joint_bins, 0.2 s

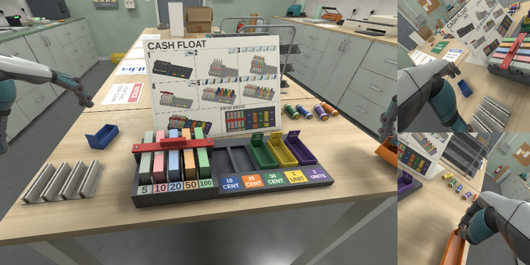R joints 138 104 -88 122 84 -66 17, 556 -561 72, 1 1 -100, 100 3 1, 0, tips 21 48 153, 30 65 155, 6 67 154. L joints 147 77 -88 130 91 -70 26, 602 262 153, 0 0 -100, -87 50 0, 119, tips 21 30 142, 30 -146 143, 6 -147 144. Torso joints 267. Base. Head -7 39. Camera 266 -11 367, 78 -9 -62, -12 -99 0

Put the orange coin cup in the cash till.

134 120 129 140 124 122 150 0 128 128 128 128 128 128 128 128 128 128 128 128 128 128 128 128 255 128 128 128 128 128 128 128 128 128 128 128 128 128 128 128
